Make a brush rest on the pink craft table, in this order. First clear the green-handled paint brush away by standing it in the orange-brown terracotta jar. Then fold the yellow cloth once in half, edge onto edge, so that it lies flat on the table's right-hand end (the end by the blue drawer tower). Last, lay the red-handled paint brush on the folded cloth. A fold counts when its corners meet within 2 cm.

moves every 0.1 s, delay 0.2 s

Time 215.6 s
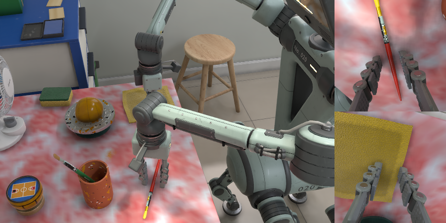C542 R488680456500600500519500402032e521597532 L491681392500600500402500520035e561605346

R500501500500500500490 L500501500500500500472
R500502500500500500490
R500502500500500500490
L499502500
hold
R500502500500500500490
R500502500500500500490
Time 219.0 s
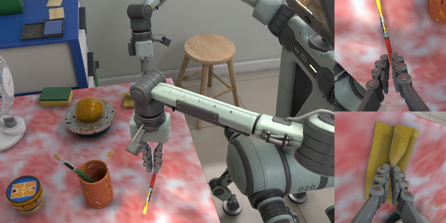C542 R484677481507594467518466407005e533610567 L491667392500600500402500520003e563601347

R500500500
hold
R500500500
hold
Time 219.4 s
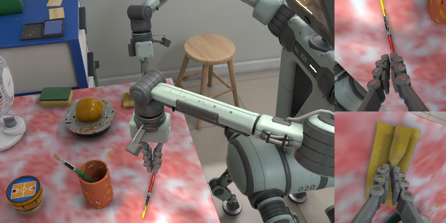C542 R483678481506594466518466408005e533611567 L491667392500600500402500520003e563601347

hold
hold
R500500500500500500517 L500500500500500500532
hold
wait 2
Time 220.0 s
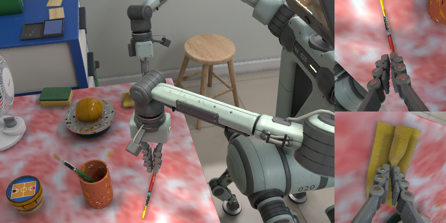C542 R483678481506594466518466408005e533611567 L491667392500600500402500520003e563601347

hold
hold
hold
hold
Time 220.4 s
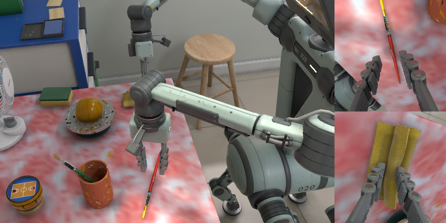C542 R483678481506594466518466408022e533611567 L491667392500600500402500520035e563601347

R500500501
R499499506 L500502500
R498497513 L499506500
R495493524 L499511500
R493489532 L498515500
R494478530504500501500 L498517500
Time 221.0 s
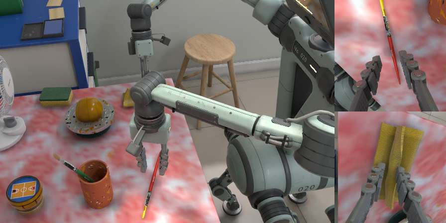C542 R483677484506594466518466408022e534611569 L490668392501600500402500520035e563601347

R496468525507500502500e509485503 L499519500
R498465524510500503500e509481501 L500518500
R499468528510501504500e510484502 L500516500
R501472532510501503500 L500512500
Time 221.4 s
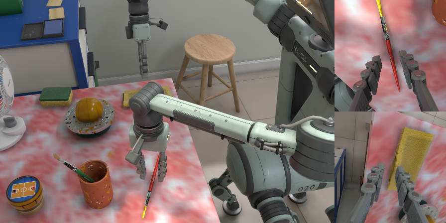C542 R481668496505596471518470406022e539609573 L490675392501600500402501519035e561604347

R504476535509500503500 L500508500
R504479538509500503500
R504481539509500502500
R504483535509501502500
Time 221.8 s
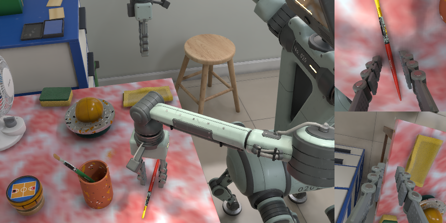C542 R481655510499599484519485403022e545605576 L490681392501600500402500520035e560607347

R504486529507501502500e511496507 L500501500
R502490520505500502500
R501494513504500501500
hold
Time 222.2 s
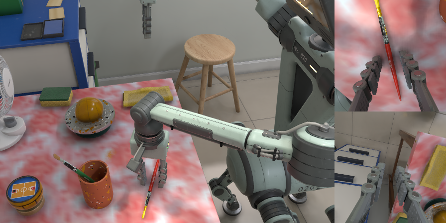C542 R483647526496600496518497402022e551604580 L490681392500600500402500519035e560606347

hold
R500500500
hold
L500501500500500500472
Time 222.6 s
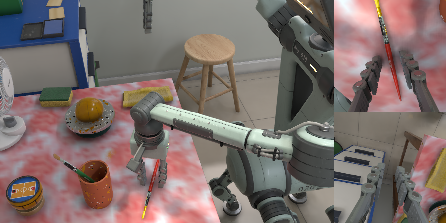C542 R484646529495600499518500402022e552604581 L490681392500600500402500519035e560606347

hold
hold
hold
hold
hold
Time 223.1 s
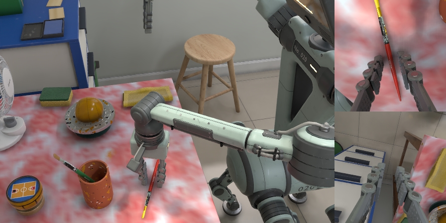C542 R484646529495600499518500402022e552604581 L490681392500600500402500519023e561606346

hold
hold
L500500500500500500497
hold
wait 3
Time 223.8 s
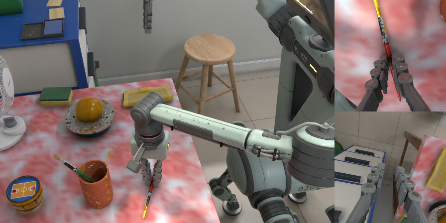C542 R484646529495600499518500402022e552604581 L490681392500600500402500519008e560606347

hold
L500491500
L500480501
L499465506500501500500
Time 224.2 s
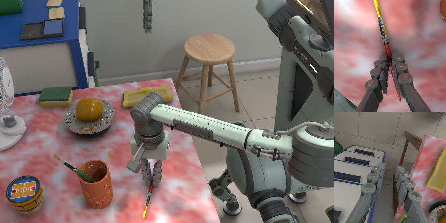C542 R484646529495600499518500402022e552604581 L490681392500600500402500520008e560606347

L499458514500504500500
L498468532500512500500
L497484548500520500500
L496496557500524500500e476494532
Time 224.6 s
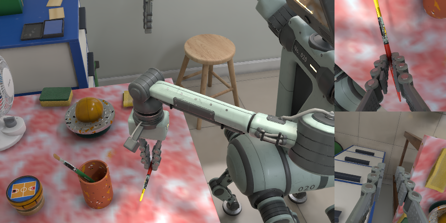C542 R484646529495600499518500402022e552604581 L489666396500600500403500524008e561601349

L495500560500525500500e475496536
L495501561500524500500
L496502562500524500500
L496502561500524501500
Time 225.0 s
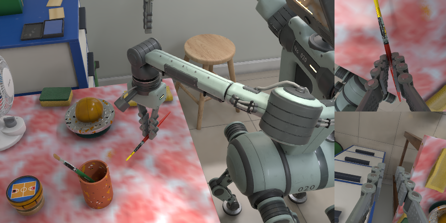C542 R484646529495600499518500402022e552604581 L487663421500600500418500557008e551598362

L496501561501524501500
L496501561501524500500
L496501561501524500500
L496502560501523501500
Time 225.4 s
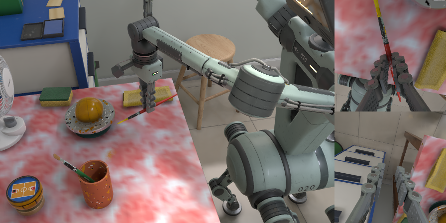C542 R484646529495600499518500402022e552604581 L486664448500600500444501583008e541600381

L496504555501522501500
L496511543501517501500
L497516529501512501500
L498516514
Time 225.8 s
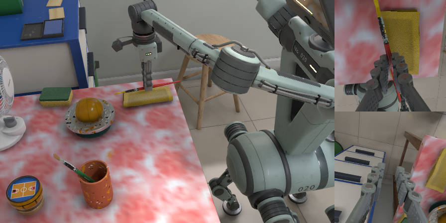C542 R484646529495600499518500402022e552604581 L484666474501600500475500597008e535604403

L499513504
L499507500500500501500
hold
L500500500
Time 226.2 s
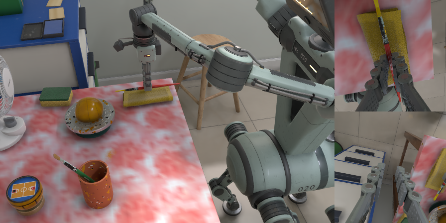C542 R484646529495600499518500402022e552604581 L484672479500600500483500598008e534608410

hold
L500501499
L500505500
L501509500500499499500
L501512500
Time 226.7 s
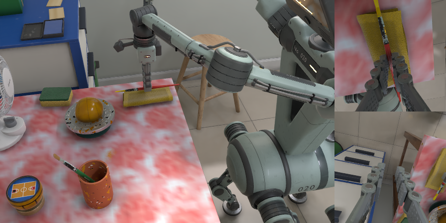C542 R484646529495600499518500402022e552604581 L484672479499600500483500599008e534608410

L500512500
L500509500
L500506500
hold
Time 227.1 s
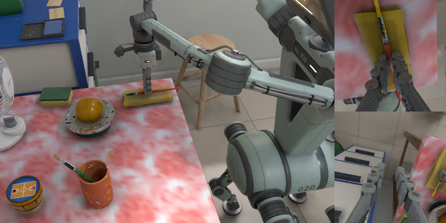C542 R484646529495600499518500402022e552604581 L484677479500600500482500598008e533611410

hold
hold
L500500500500500500514
hold
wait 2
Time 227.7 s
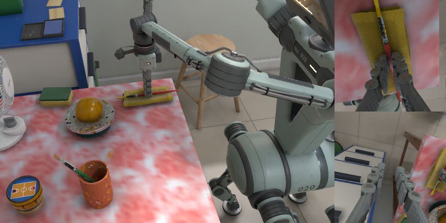C542 R484646529495600499518500402022e552604581 L484678479500600500482500598008e533612410

hold
hold
L500496500
L500490500
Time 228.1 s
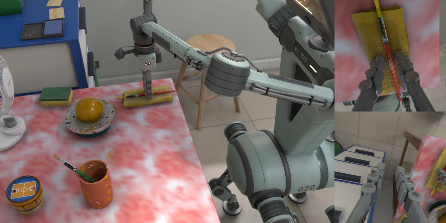C542 R484646529495600499518500402022e552604581 L484678479500600500482500598022e533612410

L502480499
L505469498
L510462496e508476495
L515461495
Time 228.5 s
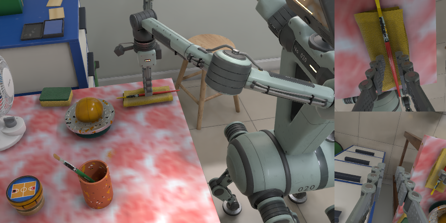C542 R484646529495600499518500402022e552604581 L484674479500600500482500598022e533609410

L521462493
L526465491
L526469490
L525474491
